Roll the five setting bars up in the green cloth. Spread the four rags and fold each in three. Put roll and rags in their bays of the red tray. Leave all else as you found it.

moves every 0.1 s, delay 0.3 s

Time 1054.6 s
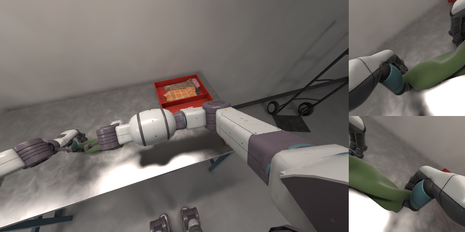C554 R426664328500600501473499596017t521538653i530575655m506576655e546610329 L373664314501600500527499404023t521462653i529419654m506419654e334555198 E486554

hold
hold
hold
hold
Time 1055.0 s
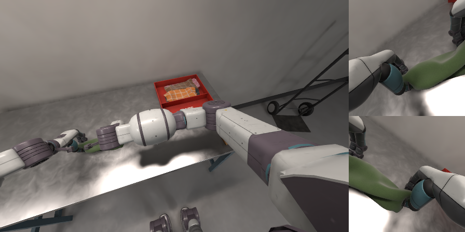C554 R426664328500600501473499596017t521538653i530575655m506576655e546610329 L373664314501600500527499404023t521462653i529418654m506419654e334555198 E486554

hold
hold
hold
hold
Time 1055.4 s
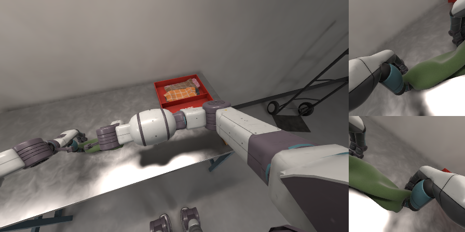C554 R426664328500600501473499596017t521538653i530575655m506576655e546610329 L373664314501600500527499404023t521462653i529418654m506419654e334555198 E486554

hold
hold
hold
hold
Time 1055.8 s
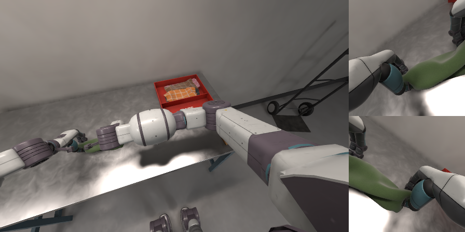C554 R426664328500600501473499596017t521538653i530575655m506576655e546610329 L373664314501600500527499404023t521462653i529418654m506419654e334555198 E486554

hold
hold
hold
hold
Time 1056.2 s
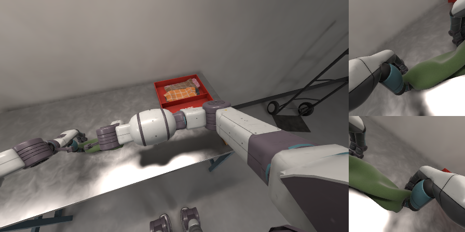C554 R426664328500600501473499596017t521538653i530575655m506576655e546610329 L373664314501600500527499404023t521462653i529418654m506419654e334555198 E486554

hold
hold
hold
hold
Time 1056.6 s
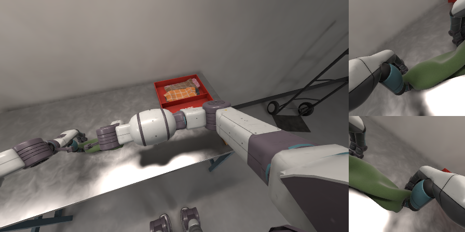C554 R426664328500600501473499596017t521538653i530575655m506576655e546610329 L373664314501600500527499404023t521462653i529418654m506419654e334555198 E486554

hold
hold
hold
hold
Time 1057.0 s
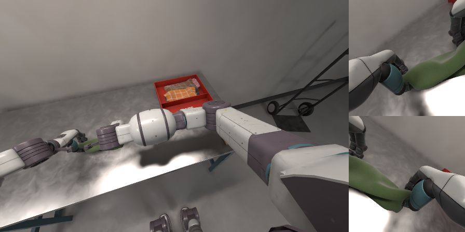C554 R426664328500600501473499596017t521538653i530575655m506576655e546610329 L373664314501600500527499404023t521462653i529418654m506419654e334555198 E486554

hold
hold
hold
hold
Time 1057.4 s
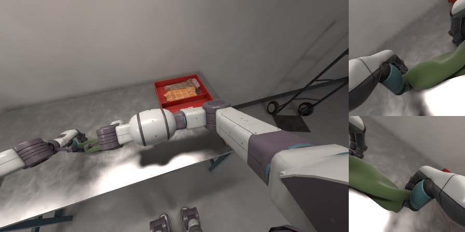C554 R426664328500600501473499596017t521538653i530575655m506576655e546610329 L373664314501600500527499404023t521462653i529418654m506419654e334555198 E486554

hold
hold
hold
hold
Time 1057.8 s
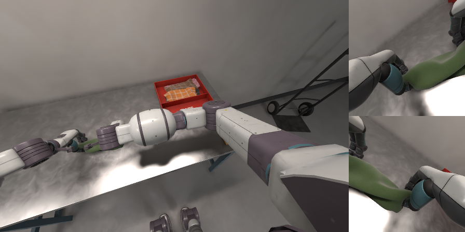C554 R426664328500600501473499596017t521538653i530575655m506576655e546610329 L373664314501600500527499404023t521462653i529418654m506419654e334555198 E486554

hold
hold
hold
hold
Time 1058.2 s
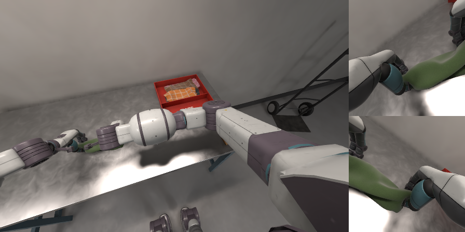C554 R426664328500600501473499596017t521538653i530575655m506576655e546610329 L373664314501600500527499404023t521462653i529418654m506419654e334555198 E486554

hold
hold
hold
hold
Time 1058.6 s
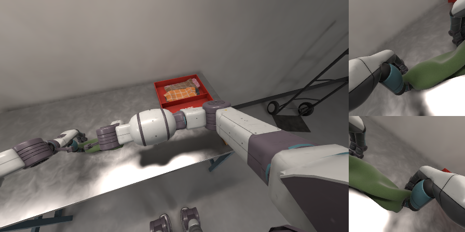C554 R426664328500600501473499596017t521538653i530575655m506576655e546610329 L373664314501600500527499404023t521462653i529418654m506419654e334555198 E486554

hold
hold
hold
hold
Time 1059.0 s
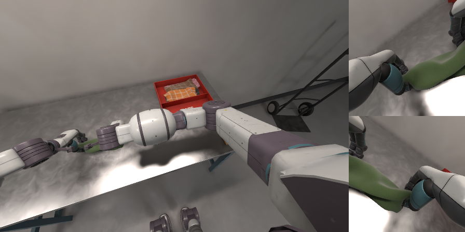C554 R426664328500600501473499596017t521538653i530575655m506576655e546610329 L373664314501600500527499404023t521462653i529418654m506419654e334555198 E486554

hold
hold
hold
hold
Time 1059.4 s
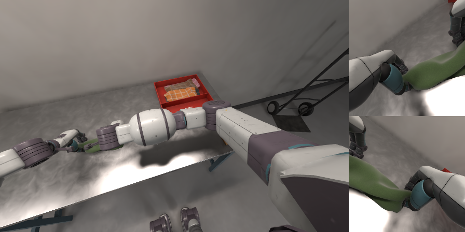C554 R426664328500600501473499596017t521538653i530575655m506576655e546610329 L373664314501600500527499404023t521462653i529418654m506419654e334555198 E486554

hold
hold
hold
hold
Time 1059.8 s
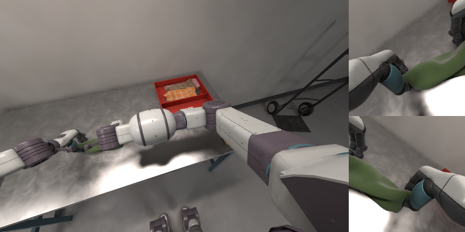C554 R426664328500600501473499596017t521538653i530575655m506576655e546610329 L373664314501600500527499404023t521462653i529418654m506419654e334555198 E486554

hold
hold
Lt500503500
Rt500496500i500504500m500504500
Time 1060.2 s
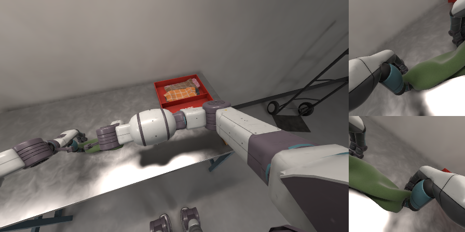C554 R426664328500600501473499596017t521538653i530575655m506576655e546610329 L373664314501600500527499404023t521462653i529418654m506419654e334555198 E486554

Rt500491500i500511500m500510500 Lt500504500m500499500
Rt500489501i500513500m500513500 Lt500504501i500499501
Rt500489501i500510500
Rt501491501 Lt501503501
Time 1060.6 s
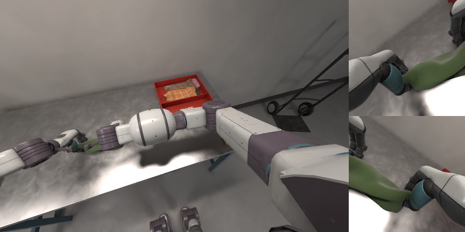C554 R426664328500600501473499596018t521538653i530575654m506576655e546610329 L373664314501600500527500404024t521463652i529419654m506419654e334555198 E486554

Rt501493500i500502500 Lt501503501
Rt501495500 Li501498500
Rt501496500 Lt501500500i501501500m500502500
R500501501 Lt501497500i500503500m500501500
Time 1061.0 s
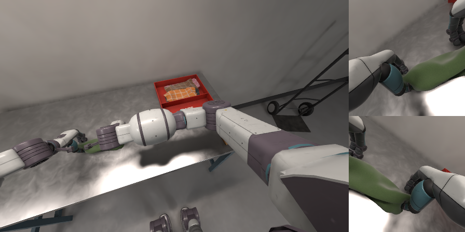C554 R426664328500600501473499596040t521528653i530588655m506589655e546610329 L373664314501600500527500404027t521465653i529419655m506418654e334555198 E486554

R501500501t501498501 Lt501489497i500508498m500503499
Rt501500501 Lt502478494i499515496m501506498
R500499501 Lt503470489i499521493m501510497
R500498501t501502500
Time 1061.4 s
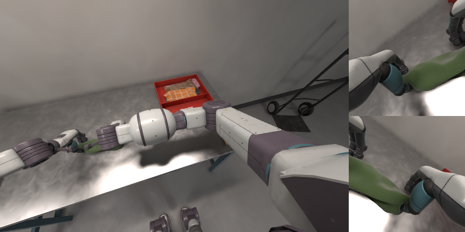C554 R426664328500600501473499596044t521524653i530589655m506589655e546610329 L373664314501600500527500404027t521465653i530418655m506418654e334555197 E486554

Lt504475490i500520493
R500498500t500502500 Lt504475491m500505498
R500497500t499500500i500502500m500502500 Lt504474491i500521493m500506498
R500495501 Lt504474490
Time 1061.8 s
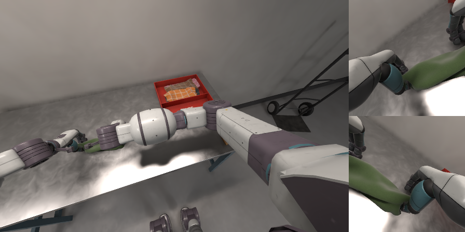C554 R426664328500600501473499596045t521524654i530589655m506589655e547610329 L374664314501600500527500404014t521457651i529422654m506424653e334555197 E486554

R500493501 Lt504474490i499522493m500506498
R500490500 Li499523492
R500487499 Lt504473489
R499485500e499493505 Li499523492
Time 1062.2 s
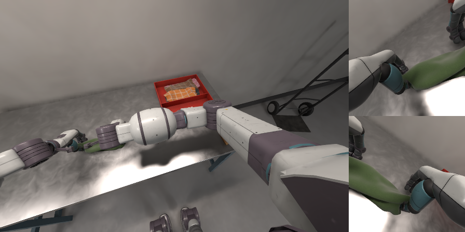C554 R426662328500600501473499596045t521525654i530590655m506591655e547610329 L373664314501600500527500404011t521456651i530421654m506427652e334555197 E486554

R499484500e498492506
R499483501e498493505
R500485500500500500500e499495504 Lm500504498
R500487500e499495503 Lt503476491m500503499
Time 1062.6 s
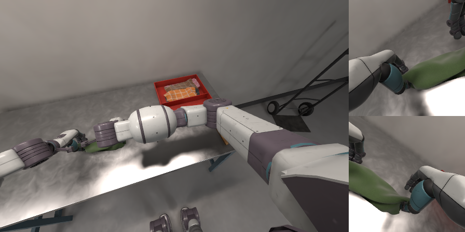C554 R426657328500600501473499596046t521525654i530591655m506591655e547608330 L373664314501600500527500404011t521456651i531422654m506428652e334555197 E486554

R499491500t500499500i500502500m500502500 Lt503482494i499517495m500502500
R496493499t500495500i500505500m500505500 Lt503486496i499514496m500501501
R493495496500499500500t500493500i500507500m500507500 Lt502490497i499512497m500500501
R489496495499498501500 Lt502494499i499510498m500499501
